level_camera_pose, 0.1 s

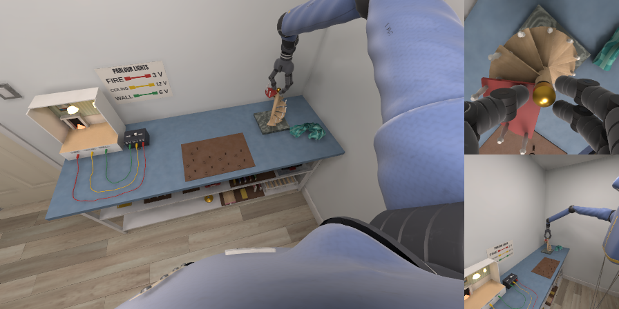R 275 654 945, 0 100 -1, 78 0 -62, 27, tips 0 -26 177, 15 24 178, -15 24 178. Base. Head -14 54. Camera 935, 0 82 58, 100 0 0
R569663486500600499578500438027t500500500i500500500m500500500 B500500500 E500500

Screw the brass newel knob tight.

R569663486500600500597500476027
